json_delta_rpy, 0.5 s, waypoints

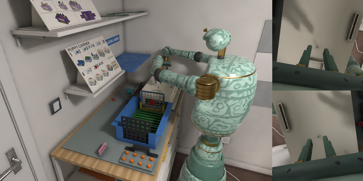R 556 -321 1091, -6 26 -96, 97 24 1, 29. L 514 -137 1084, 6 -25 -97, -97 -25 0, 32. Base. Camera -159 1145 1728, 52 -73 -45, -82 -57 -1

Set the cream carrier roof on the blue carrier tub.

{"right": {"position": {"x": 0.1, "y": 2.8, "z": -51.0}, "rotation": {"roll": -0.3, "pitch": -0.4, "yaw": 0.5}}, "left": {"position": {"x": -2.5, "y": 0.3, "z": -45.1}, "rotation": {"roll": -0.5, "pitch": -0.6, "yaw": 0.0}}}
